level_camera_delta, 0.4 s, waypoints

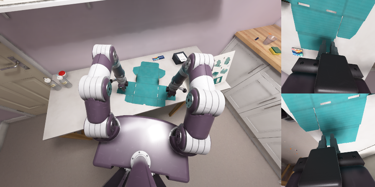R 252 786 399, 0 100 2, 14 -2 99, 16. L -150 784 459, 0 100 1, -14 1 -99, 16. Base. Camera 844, 0 88 47, 100 0 0

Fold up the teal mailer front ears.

R499537441499500500500 L485537443499500501500 B500500500
